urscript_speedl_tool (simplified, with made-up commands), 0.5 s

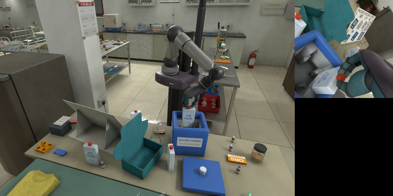R 242 541 904, -3 98 18, -100 -1 -10, 11, tips 15 34 124, 24 60 125, 6 60 125, -10 43 56, -22 42 51. Base. Camera 793, -1 47 88, 100 1 0

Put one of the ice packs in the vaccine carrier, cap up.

speedl(in_tool([0.023, -0.001, 0.127, 0.01, 0.04, 0.00]), a=5)
rq_move(255)
set_thumb([-0.004, -0.031, 0.010])
set_index([0.004, 0.020, 0.006])
set_middle([0.000, 0.014, 0.005])
set_ring([0.000, 0.000, 0.000])
set_little([0.000, 0.000, 0.000])
set_base([0.000, 0.000, 0.000])
